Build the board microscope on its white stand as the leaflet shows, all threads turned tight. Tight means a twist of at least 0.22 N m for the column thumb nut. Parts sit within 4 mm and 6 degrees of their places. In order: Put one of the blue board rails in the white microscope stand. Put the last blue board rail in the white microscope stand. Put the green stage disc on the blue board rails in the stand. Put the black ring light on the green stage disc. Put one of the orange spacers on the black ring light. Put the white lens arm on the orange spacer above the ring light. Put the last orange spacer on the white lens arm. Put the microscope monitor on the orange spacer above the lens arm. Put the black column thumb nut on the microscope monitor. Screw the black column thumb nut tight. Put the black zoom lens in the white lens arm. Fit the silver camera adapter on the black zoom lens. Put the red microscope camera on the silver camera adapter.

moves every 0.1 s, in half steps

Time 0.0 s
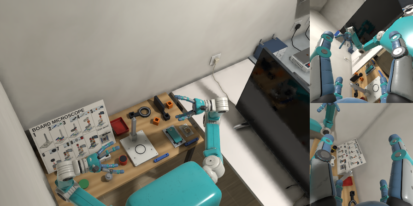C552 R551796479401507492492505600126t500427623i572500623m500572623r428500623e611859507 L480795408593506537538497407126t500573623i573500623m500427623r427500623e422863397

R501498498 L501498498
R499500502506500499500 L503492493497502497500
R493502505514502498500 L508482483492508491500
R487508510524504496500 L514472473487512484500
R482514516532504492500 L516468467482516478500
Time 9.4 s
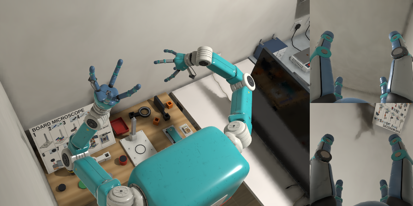C552 R533760514430564531429440463126t500427623i572500623m500572623r428500623e628770499 L482669409531405503406469513126t500573623i573500623m500427623r427500623e440787403

L503496497
hold
hold
B501500496
B503500488
R501498498 B506500476
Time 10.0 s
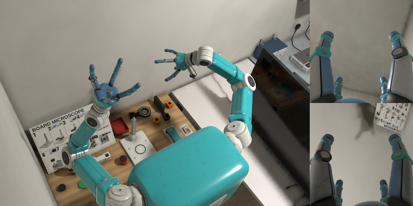C552 R535760515430564532428440464126t500427623i572500623m500572623r428500623e628770498 L482669411531405502406469515126t500573623i573500623m500427623r427500623e440787404

R504498498 L503498500 B510499464
B513498455
B515497448
R500498503 B517495441
L501496498 B519493438
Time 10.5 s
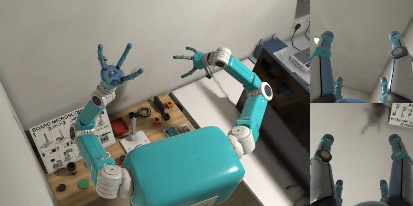C552 R561759521439564547422440481126t500427623i572500623m500572623r428500623e646770486 L486669432531405495412469536126t500573623i573500623m500427623r427500623e443787432

B521491442
B522488446
R500498500 B522486444
B522484444
B522482447
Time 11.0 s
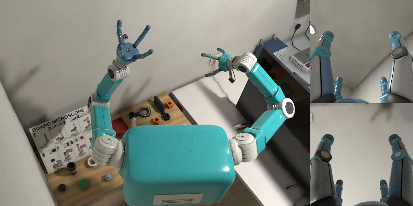C552 R595759523455564563420440504126t500427623i572500623m500572623r428500623e666770464 L497669459528405486426469559126t500573623i573500623m500427623r427500623e456787472

B523479451
B523478455
B521476461
L501498498 B518475468
B515473479
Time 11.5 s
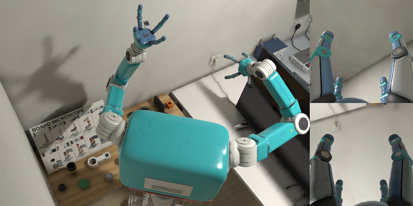C552 R620760519470564571423440522126t500427623i572500623m500572623r428500623e677770444 L511669478525405480441469575126t500573623i573500623m500427623r427500623e475787502

B512471490
R497498500 B509470500
B505469511
L496496492 B502468519
L493496489 B500469519
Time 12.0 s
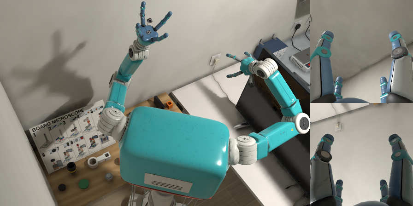C552 R621760522471564571423440523126t500427623i572500623m500572623r428500623e679770444 L512669481524405480441469575126t500573623i573500623m500427623r427500623e478787507

B500470520
L501498498500498500500 B500471526
B500472538
R496496499 B500473546
R496496499 B500475552
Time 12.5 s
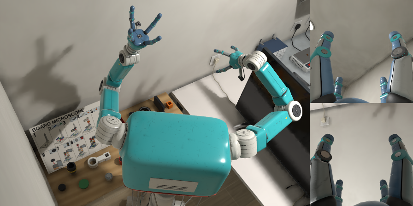C552 R605759531461564566421440511126t500427623i572500623m500572623r428500623e674770461 L503669475527405484430469565126t500573623i573500623m500427623r427500623e467787497

L498498499 B500477560
B500479566
R497498500 B500481570
B501483573
B501486575
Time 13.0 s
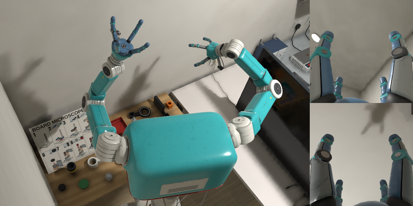C552 R574760542445564554421440490126t500427623i572500623m500572623r428500623e659770491 L490669461530405492416469545126t500573623i573500623m500427623r427500623e449787474

B502488579
L498498499 B502490577
L498498499 B503492576
B504495573
B504497569
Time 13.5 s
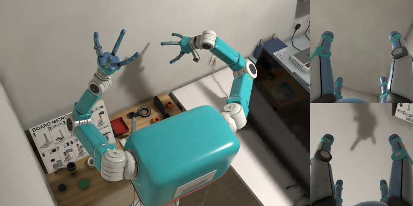C552 R539760545432564537426440469126t500427623i572500623m500572623r428500623e634770520 L480669444531405500407469520126t500573623i573500623m500427623r427500623e437787444

B503499564
B503501555
B502503546
B502505537
B502506527
